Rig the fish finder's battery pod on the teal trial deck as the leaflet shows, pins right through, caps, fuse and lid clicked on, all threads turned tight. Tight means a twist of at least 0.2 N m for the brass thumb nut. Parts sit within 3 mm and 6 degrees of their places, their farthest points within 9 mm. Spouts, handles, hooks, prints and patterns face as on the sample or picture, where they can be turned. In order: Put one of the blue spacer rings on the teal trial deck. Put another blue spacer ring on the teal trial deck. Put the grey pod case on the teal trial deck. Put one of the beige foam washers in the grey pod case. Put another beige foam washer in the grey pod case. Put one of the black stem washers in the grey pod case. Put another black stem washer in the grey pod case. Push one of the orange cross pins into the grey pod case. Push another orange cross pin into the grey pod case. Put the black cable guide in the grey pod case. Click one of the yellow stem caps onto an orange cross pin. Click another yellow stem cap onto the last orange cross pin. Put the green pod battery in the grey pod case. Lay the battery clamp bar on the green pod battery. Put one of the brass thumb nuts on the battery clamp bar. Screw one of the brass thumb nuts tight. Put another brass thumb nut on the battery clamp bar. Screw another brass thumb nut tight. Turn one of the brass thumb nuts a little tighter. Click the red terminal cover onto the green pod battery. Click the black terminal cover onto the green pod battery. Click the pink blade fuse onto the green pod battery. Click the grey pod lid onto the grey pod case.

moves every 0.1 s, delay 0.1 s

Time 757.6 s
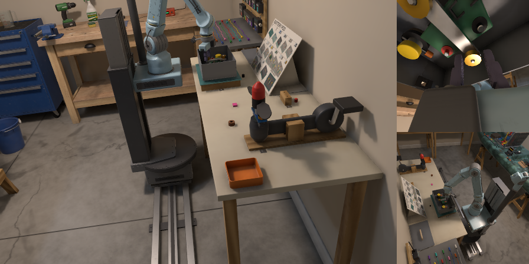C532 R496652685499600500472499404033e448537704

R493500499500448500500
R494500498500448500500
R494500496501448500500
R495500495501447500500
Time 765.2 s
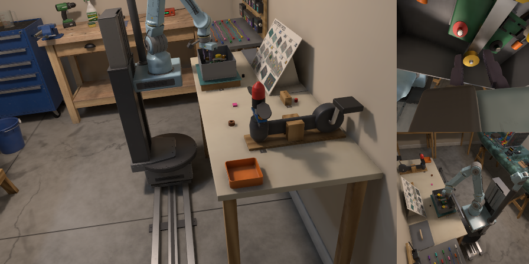C532 R493652684499600500566501425032e444537700

R506500501499552500500
R507500500499553500500
R507500499499554500500
R507500498499555499500e506501504
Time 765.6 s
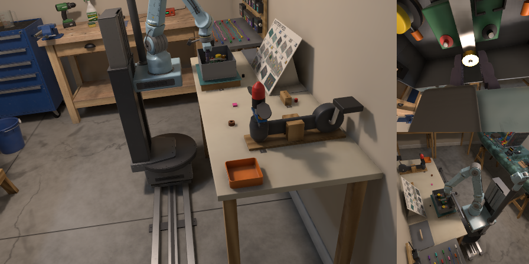C532 R495652684498600500498500400024e448537704

R506500497499554500500e505501503
R505499496499554500500e507501505
R504499495499555500500e507500506
R503499494498556500500e507501506
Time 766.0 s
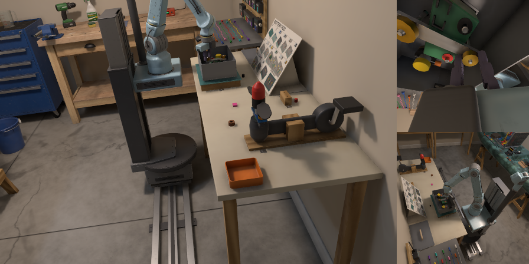C532 R497652684499600501425499434024e450538705

R502499493498557501500
R501499493499558501500
R499499493499557501500
R498499494499557501500
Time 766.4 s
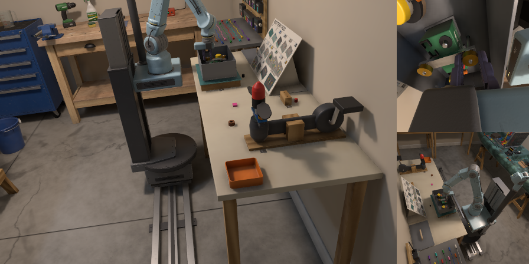C532 R498652681499600500401499515024e453538708

R496499494499558501500
R495499495500556501500
R496499497500544500500
R497499498500522501500
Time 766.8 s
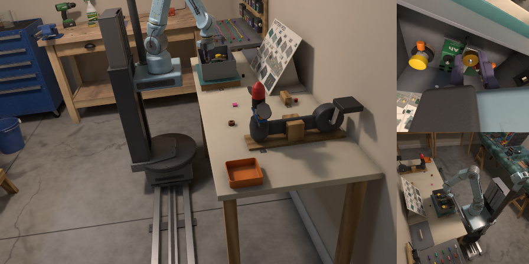C532 R496652679499600500447499585024e455538711

R499499499
hold
R499499499500501500500
hold
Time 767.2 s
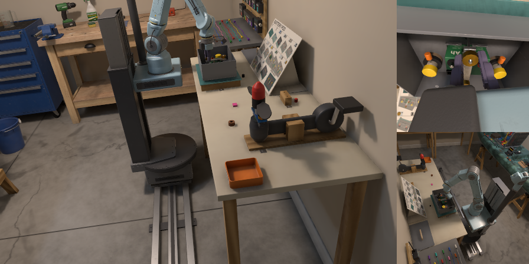C532 R496652679499600500464499593024e456538712

hold
R497499499500525500500
R495499499500549500500
R494499500499557500500
R494499501500555500500
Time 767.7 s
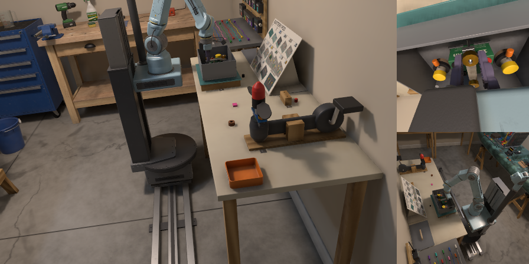C532 R495652678499600500498500600024e456538714

R496500502500535500500
hold
hold
R500500500
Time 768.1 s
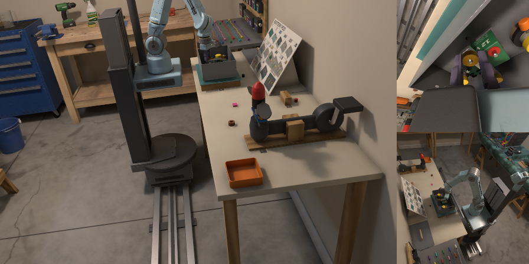C532 R493652679499600500548501588024e457538717

R500500500500501500510
R500500500500501500509
hold
hold
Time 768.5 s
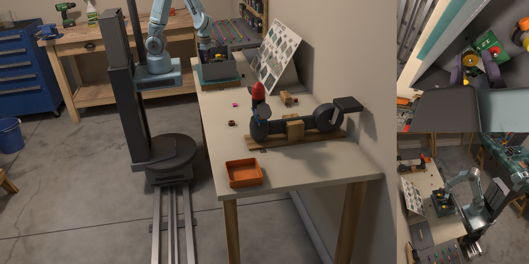C532 R493652678499600500548501588033e457538717

hold
hold
R500496500500498500500
R500492499500495500500
R500491498500494500500
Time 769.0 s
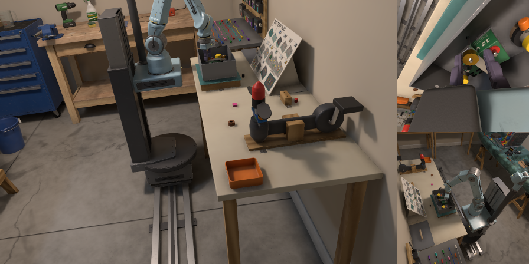C532 R493651678499600500547501588033e457538717

R500492498500494500500
R503491500500490500500
R506489502500484500500
R508491503501475500500
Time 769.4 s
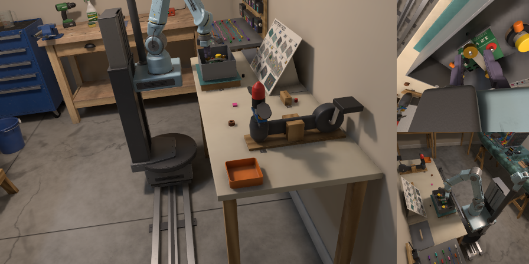C532 R494647678499600500534501594033e453537717

R509495503501467500500e496500495
R509497503500465500500e498500494
R508498503500464500500
R508498504500464500500
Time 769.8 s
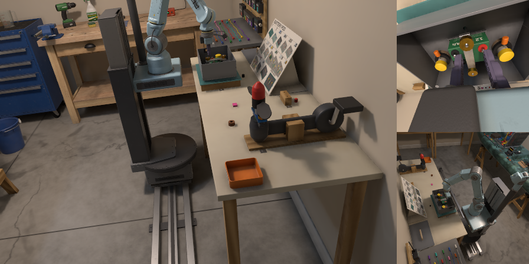C532 R498644679499600500485500599033e452536716

R509499503500464500500
R509499503500464500500
R509499503501464501500
R509499503501464500500
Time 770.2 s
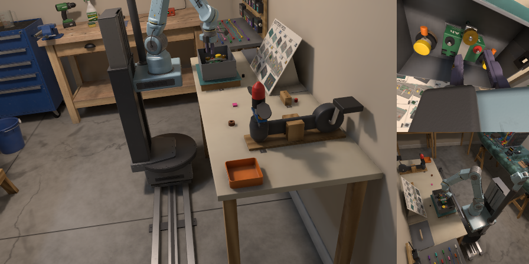C532 R502644681499600500436499577033e452537715

R509499503500464500500
R508499504500464500500
R509500504500464500500
R509500503500465500500
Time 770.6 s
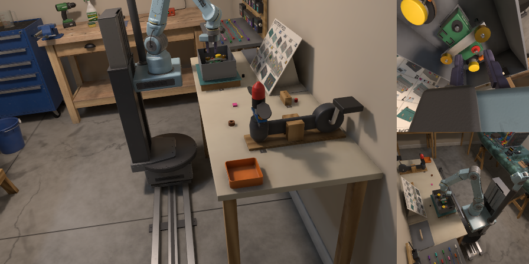C532 R506643682498600500405498531033e454537713

R509500503501464500500
R508500503501464500500
R509500503500465500500
R509501504500465500500
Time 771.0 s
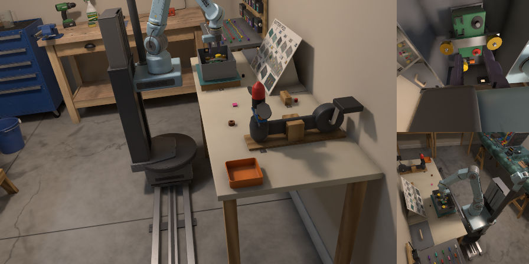C532 R510643683498600500403498476033e455538711

R508501504500464500500
R508501503500464500500
R509502503500464500500e503503490
R509503503501464500500
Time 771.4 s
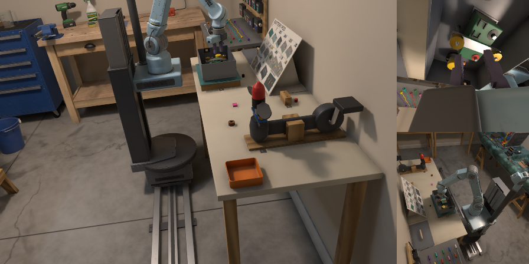C532 R514644685498600499434498425033e457540708

R508505503501465500500
R508509503500471500500
R507513502500479499500
R503514501500488499500
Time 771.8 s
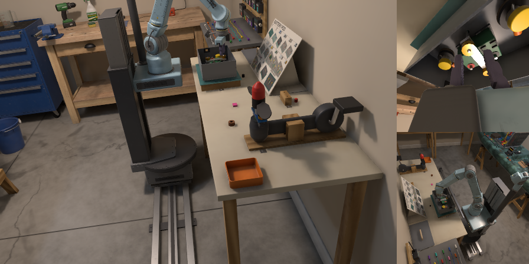C532 R517647686498600499470499404033e459541705

R500514500500496500500
R500509499
hold
R499500499
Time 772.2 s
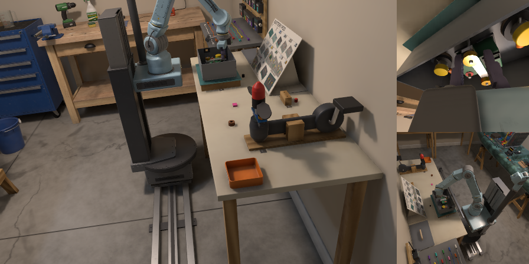C532 R518652686498600500477499403033e462543702

hold
hold
R502499498500523500467
R504499497499545500500
R505500495499552500500
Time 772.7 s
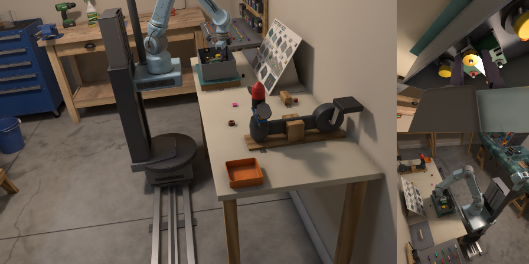C532 R518652686498600500455499411026e463543703

R504500495499554500500
R503500494499553500500
R502500494500554500500
R501500494499554500500
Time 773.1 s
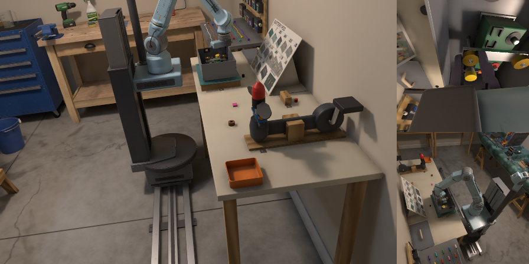C532 R520652684499600500405499470024e466544708

R500500494499554500500
R499500494500553500500
R498500494500553500500e504501508
R497500495499554501500e504501509
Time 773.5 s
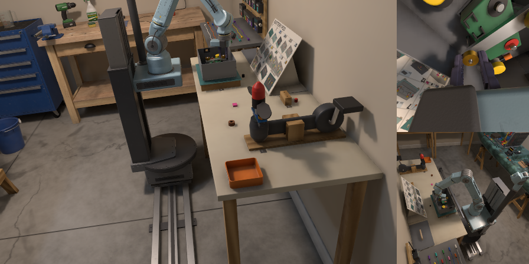C532 R519652682499600500412499548024e469544712

R496500496499554501500
R496500497500553500500
R495500498500554500500
R495500499499554500500
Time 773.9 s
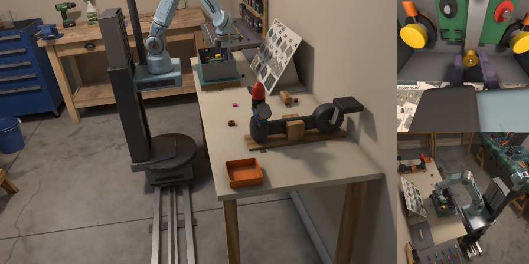C532 R517652680499600500484500599025e472545718

R495500500499551500500
R497500500500532500500
hold
R500500500500503500500
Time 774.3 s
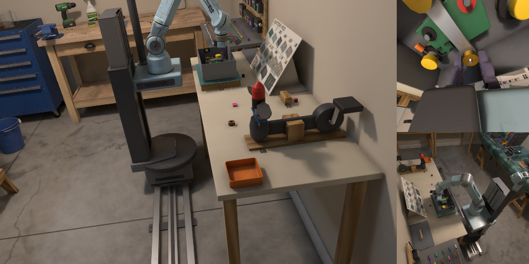C532 R516652680499600500530500595024e473545723

hold
hold
R500500500500501500510
R500500500500501500509
hold
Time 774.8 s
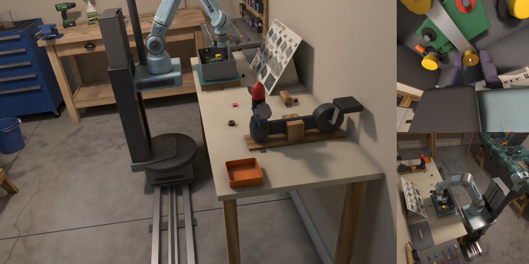C532 R516652680499600500531500595032e473546723

R500500500
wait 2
R500500499
R499499498
R499492498
R500484499
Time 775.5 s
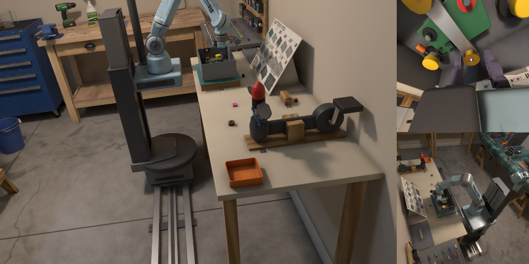C532 R516652679499600500532500595033e473546722

R500476500
R500471500
R500475500
R500482500
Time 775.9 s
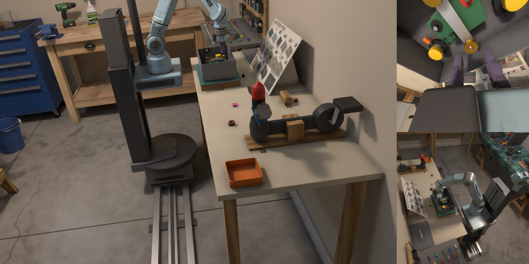C532 R516642679499600500531500595033e467542724

R500492500
hold
hold
R500500500
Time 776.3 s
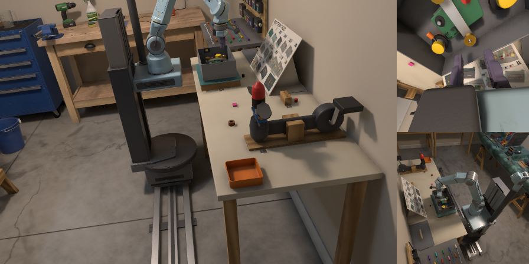C532 R516637679499600500532500595033e465541724

hold
B500497500
B500489500
B500477500
B500464500
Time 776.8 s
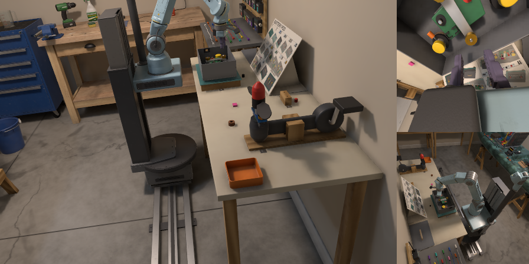C532 R516637678499600500532500595033e465541722

B500455500
B501447500
B501442500
B500439501
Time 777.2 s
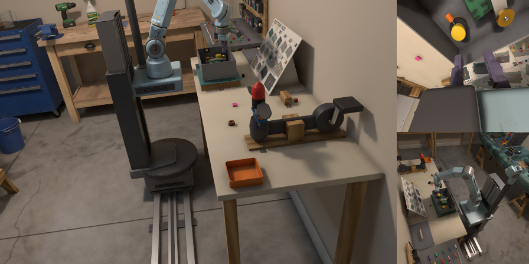C532 R517637659499600500532500595033e466541704

B500439501
B501442500
B501447500
B500453500
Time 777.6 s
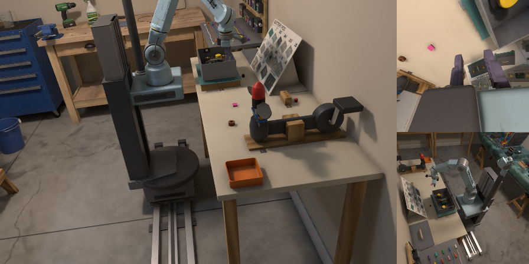C532 R520637632499600500531500595033e469541677

B500462500
B500472500
B500484500
hold
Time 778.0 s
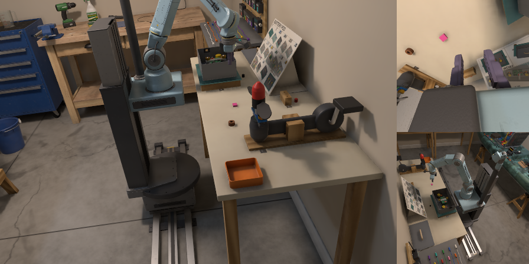C532 R521637613499600500531500595033e470541658

hold
hold
hold
hold
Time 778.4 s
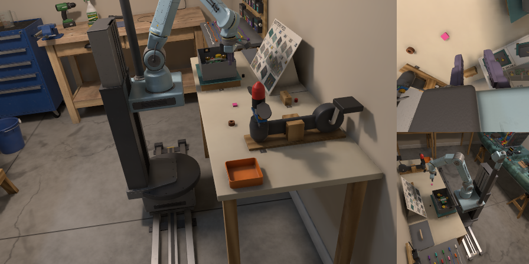C532 R521637613499600500531500595033e470541658

hold
R508501497
R519503493500500500491
R530505489500500499500
R538506486499499498500
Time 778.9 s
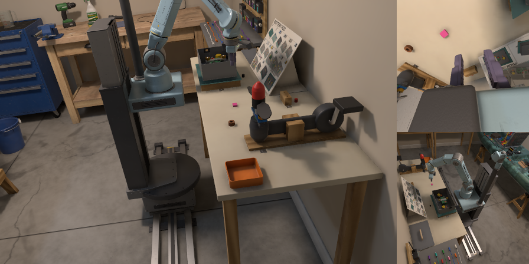C532 R525637612499600500531500595033e474543658

R544507484499499497500
R546508483499499496500
R546507482499499496500
R547507483499499496500
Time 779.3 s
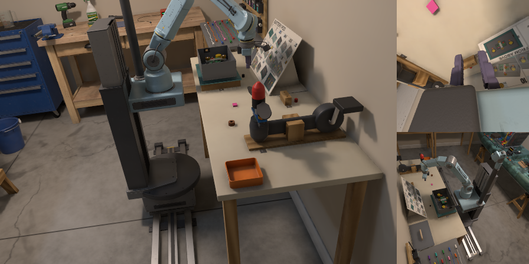C532 R544640605503600499530500595024e488552654

R548507483498499496500
R547507483498499496500
R547508483499499496500
R547510482499499496500
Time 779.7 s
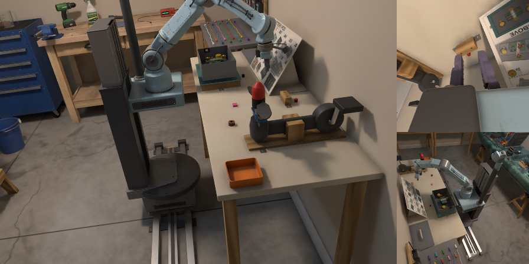C532 R564643597508600497529501596024e501565648

R545513483499498496500
R544518484499498496500
R538527486499499496500
R529535489499500496500
